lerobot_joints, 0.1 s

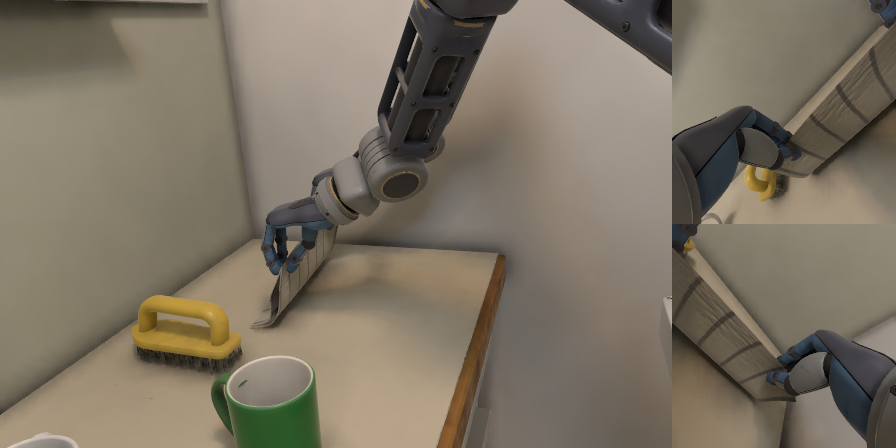R joints 32 48 -1 99 117 37 -145, 780 -380 86, 35 3 -94, 93 9 35, 0, tips 13 28 104, 18 40 105, 4 40 106, -10 38 102. L joints -41 51 0 92 -103 39 136, 762 -205 86, 35 3 -94, -93 -9 -35, 0, tips 12 -29 105, 18 -41 105, 4 -41 106, -11 -40 103. Torso joints 572. Camera 403 418 374, 38 -87 -32, -92 -37 -9
{"right_j1.pos": 32.2, "right_j2.pos": 48.0, "right_j3.pos": -1.4, "right_j4.pos": 99.4, "right_j5.pos": 117.1, "right_j6.pos": 36.7, "right_j7.pos": -144.8, "right_grip.pos": 0, "right_thumb_x.pos": 12.7, "right_thumb_y.pos": 28.1, "right_thumb_z.pos": 104.0, "right_index_x.pos": 17.8, "right_index_y.pos": 39.8, "right_index_z.pos": 104.7, "right_middle_x.pos": 3.7, "right_middle_y.pos": 40.2, "right_middle_z.pos": 105.8, "right_ring_x.pos": -10.4, "right_ring_y.pos": 38.1, "right_ring_z.pos": 102.5, "left_j1.pos": -41.0, "left_j2.pos": 50.8, "left_j3.pos": -0.2, "left_j4.pos": 92.4, "left_j5.pos": -103.2, "left_j6.pos": 38.6, "left_j7.pos": 136.4, "left_grip.pos": 0, "left_thumb_x.pos": 12.4, "left_thumb_y.pos": -29.1, "left_thumb_z.pos": 104.6, "left_index_x.pos": 18.3, "left_index_y.pos": -41.2, "left_index_z.pos": 105.2, "left_middle_x.pos": 3.9, "left_middle_y.pos": -41.1, "left_middle_z.pos": 105.9, "left_ring_x.pos": -11.1, "left_ring_y.pos": -40.0, "left_ring_z.pos": 102.8, "t1.pos": 572.0}

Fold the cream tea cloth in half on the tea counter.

{"right_j1.pos": 33.9, "right_j2.pos": 48.3, "right_j3.pos": -2.8, "right_j4.pos": 104.2, "right_j5.pos": 119.9, "right_j6.pos": 41.8, "right_j7.pos": -150.5, "right_grip.pos": 0, "right_thumb_x.pos": 17.6, "right_thumb_y.pos": 63.6, "right_thumb_z.pos": 84.9, "right_index_x.pos": 14.7, "right_index_y.pos": 18.3, "right_index_z.pos": 92.1, "right_middle_x.pos": 4.4, "right_middle_y.pos": 27.6, "right_middle_z.pos": 98.4, "right_ring_x.pos": -10.4, "right_ring_y.pos": 38.8, "right_ring_z.pos": 102.5, "left_j1.pos": -43.3, "left_j2.pos": 50.9, "left_j3.pos": 0.0, "left_j4.pos": 97.7, "left_j5.pos": -107.6, "left_j6.pos": 41.9, "left_j7.pos": 144.1, "left_grip.pos": 0, "left_thumb_x.pos": 18.3, "left_thumb_y.pos": -66.0, "left_thumb_z.pos": 83.3, "left_index_x.pos": 15.3, "left_index_y.pos": -19.3, "left_index_z.pos": 92.9, "left_middle_x.pos": 4.4, "left_middle_y.pos": -29.3, "left_middle_z.pos": 98.5, "left_ring_x.pos": -10.4, "left_ring_y.pos": -38.4, "left_ring_z.pos": 102.4, "t1.pos": 572.0}
